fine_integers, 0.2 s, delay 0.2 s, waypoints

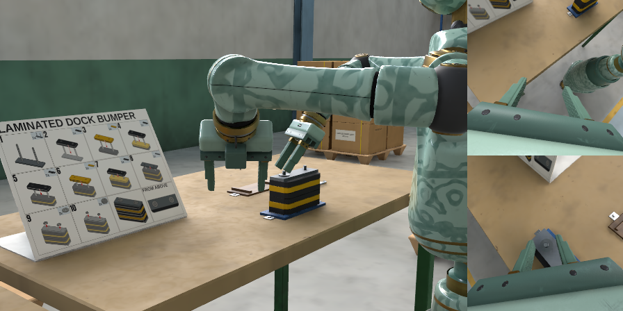R 465 -1 126, 41 40 -82, 69 -72 -1, 42. L 374 495 193, 23 -52 -82, -91 -41 -1, 72. Base. Camera -14 1343 403, 41 -89 -17, -91 -42 0
46511,-61,12643,-25968,-10436,-8088,4176,37356,49481,19264,22850,-14881,7176,7242,0,0,0

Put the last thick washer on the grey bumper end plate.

48082,-6514,13603,-26700,-9012,-7216,4176,37336,49455,19283,22853,-14884,7176,7242,-8,61,6
